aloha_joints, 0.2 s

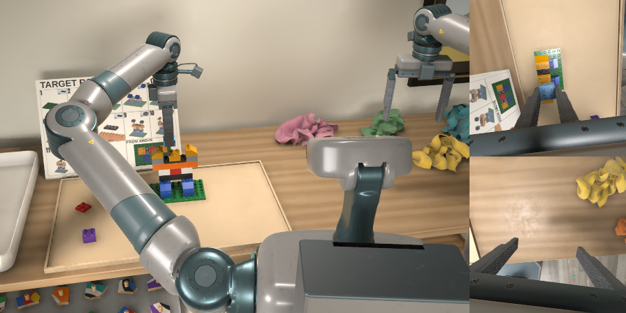R joints 134 29 -121 71 -53 97 -146, 654 -260 259, 0 0 -100, 0 -100 0, 128. L joints 123 49 -106 82 110 -103 -45, 624 397 186, -1 0 -100, -97 -23 1, 30. Torso joints 446. Base. Camera -571 167 859, 85 3 -52, 4 -100 1
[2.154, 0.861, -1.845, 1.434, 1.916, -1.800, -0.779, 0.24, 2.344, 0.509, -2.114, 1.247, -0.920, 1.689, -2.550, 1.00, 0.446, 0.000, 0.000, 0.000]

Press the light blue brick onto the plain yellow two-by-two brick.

[2.122, 0.858, -1.840, 1.451, 1.900, -1.760, -0.783, 0.00, 2.345, 0.510, -2.113, 1.248, -0.919, 1.690, -2.549, 1.00, 0.446, 0.000, 0.000, 0.000]
